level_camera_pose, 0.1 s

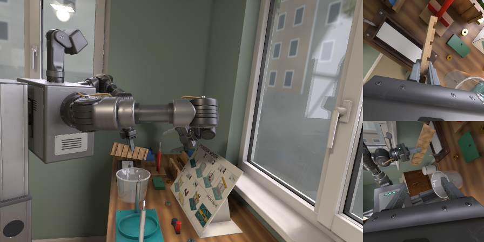R -31 299 1146, -83 45 33, 48 88 2, 86. L -252 409 1334, 22 97 13, 63 -3 -78, 16. Base. Camera 580, 2 16 99, 100 -10 0
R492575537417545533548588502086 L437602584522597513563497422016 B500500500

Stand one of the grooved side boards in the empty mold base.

L433605588513597522583502444000
